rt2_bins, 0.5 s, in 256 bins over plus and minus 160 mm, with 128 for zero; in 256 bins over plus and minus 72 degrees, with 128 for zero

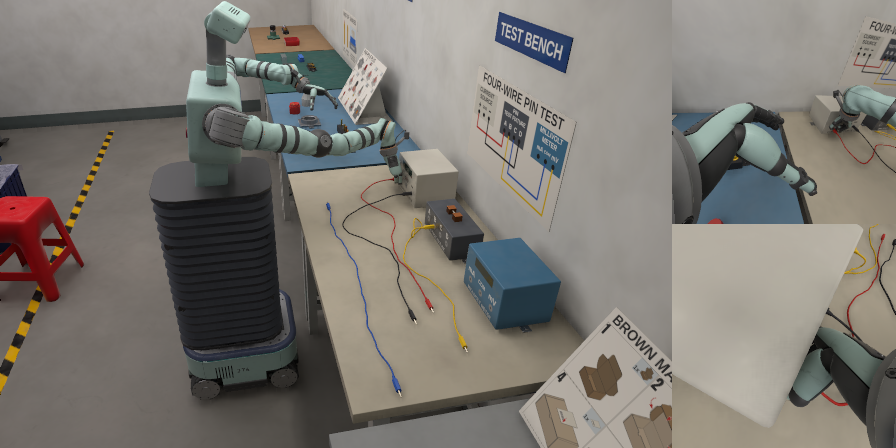R 648 -42 852, 27 40 -88, -4 -91 -42, 0, tips 10 30 89, 15 47 92, 6 38 53. L 420 248 1054, 12 -78 -61, -99 -15 0, 81, tips 13 10 103, 18 -89 104, 3 -90 105. Base. Camera 109 -1675 1709, 15 84 -52, 98 -19 -1

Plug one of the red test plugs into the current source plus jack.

0 122 126 125 128 128 128 255 126 117 136 125 138 137 128 128 127 129 128 128 128 128 128 0 128 128 128 128 128 128 128 128 128 128 128 128
